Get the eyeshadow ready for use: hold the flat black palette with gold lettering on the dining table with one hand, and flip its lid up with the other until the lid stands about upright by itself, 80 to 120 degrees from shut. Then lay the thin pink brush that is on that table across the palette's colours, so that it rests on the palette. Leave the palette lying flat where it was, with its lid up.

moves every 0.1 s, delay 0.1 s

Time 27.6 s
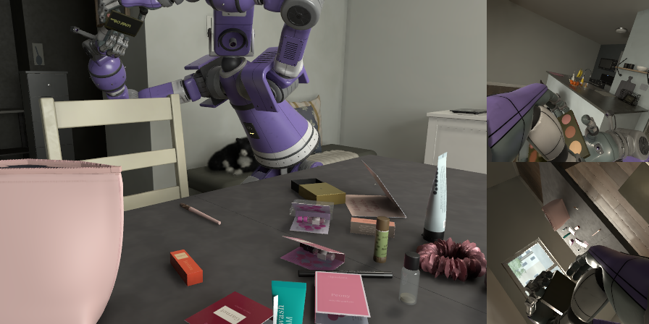C512 R413464520560440448516574434075t515502625i520592625m504592626r488592622e389525617 L416460521443557559581527552077t515498625i521406626m504406625r487406622e535456488

R483515516t500495500i500506500m500506500r500506500 L525492477501494498500
R477516522t500497500i500503500m500504500r500503500 L534500470502489495500
R474510524t500493500i500506500m500507500r500507500 L537510467503485493500
R475501523t500496500i500503500m500504500r500504500 L536516468504483493500e534516501
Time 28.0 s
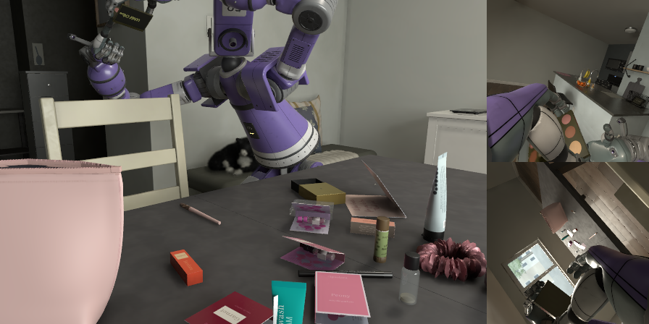C512 R406469527560440447516574434085t515497625i521597626m504597626r488597622e390529623 L425457513440558555577524559077t515498625i521406626m504406625r487406622e544459488

R480497518t500492498i500507498m500508499r500507500 L536519467504483492500
R488496512r500506500 L535520467504483492500
R495497506i500505499 L535520468504482492500
R498499502m500502500 L535520468504482492500t501483500
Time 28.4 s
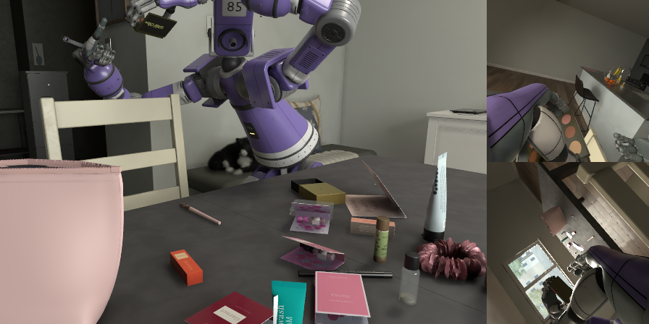C512 R398469534560440448516574434096t515489623i521604624m504605625r488605622e390529628 L440465498434562543562512577077t515498625i521406626m504406625r487406622e557466488

L536520467504482492500
L535520467504482491500
L534520468503483491500
L535520468503482491500
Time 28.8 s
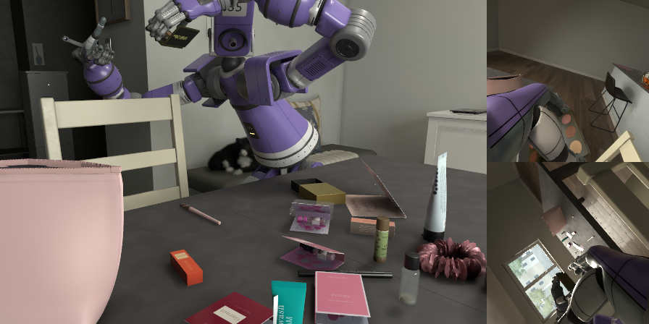C512 R398469535560440448516574434096t515488623i521606624m504607625r488607622e390528628 L454473484432567530541502591077t516498625i521406626m504406625r487406622e566475488

L534520468504482492500
L534519468504482492500
L534519467504482492500
L535520467504482491500
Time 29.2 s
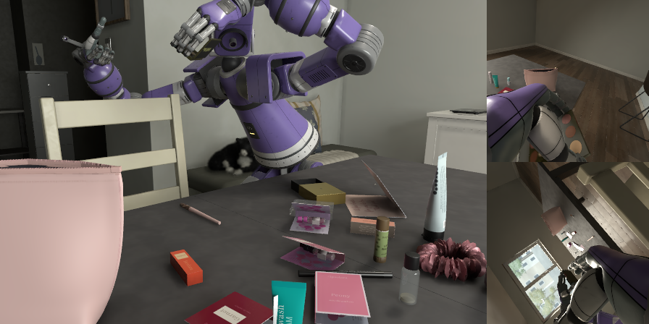C512 R398469535560440448516574434096t515487623i521606624m504607625r488607622e390528628 L471482468434574515513492599077t516498625i521406626m504406625r487406622e571486488

L534520467503483492500
L535520466504482492500t498483500
L535519466504482492500
L534519467504482491500
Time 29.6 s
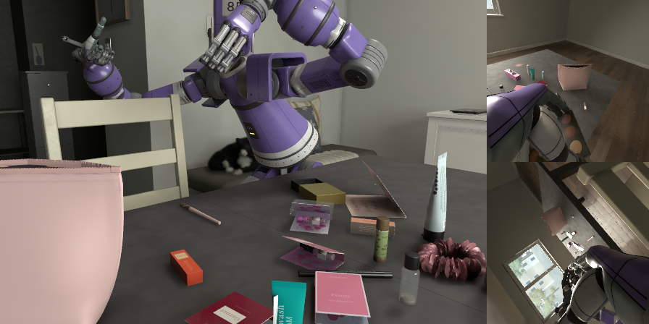C512 R398469535560440448516574434096t515487623i521606624m504607625r488607622e390528628 L483490456439579505491487599077t516498625i521406626m504406625r487406622e572491487

L534520467504482491500
L534520467504482491500
L534520466503482491500
L535520466503481491500
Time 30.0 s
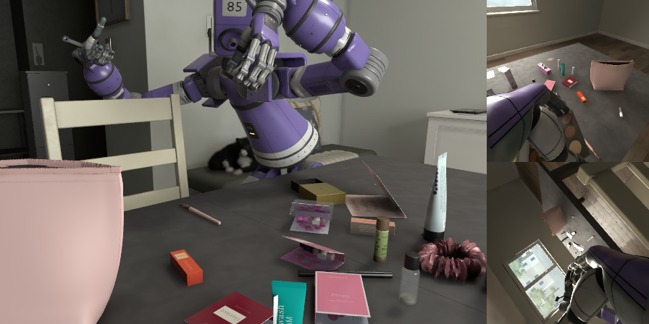C512 R398469535560440448516574434096t515487623i521606624m504607625r488607622e390528628 L497498442448585496465483592077t515498625i521406626m504406625r487406621e573496487

L534520467504482492500
L534519467504482492500
L534519466503482492500
L534519466503482492500
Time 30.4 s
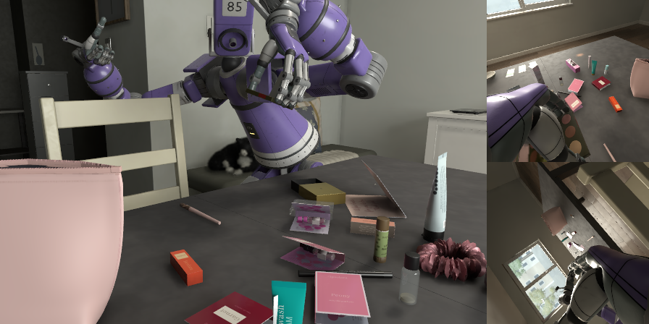C512 R398469535560440448516574434096t515487623i521606624m504607625r488607622e390528628 L514508426462592489438484577077t515498625i521406626m504406625r487406621e572496487

L533519466503482492500
L534519465503482491500e490485495
L534519466503482491500e486481494
L533520466504482492500e481478493
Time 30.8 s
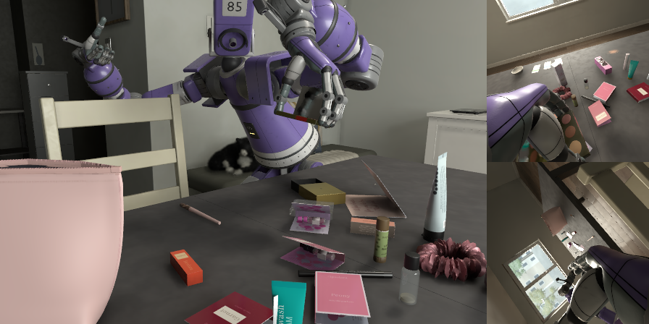C512 R398469535560440448516574434096t515487623i521606624m504607625r488607622e390528628 L528516412475596486420488558077t515498625i521406626m504406625r487406621e568490485

L533519465503482492500
L532520466503483492500
L531525467503483492500
L528532470503485493500t500484500i499506501m500507500r501504501
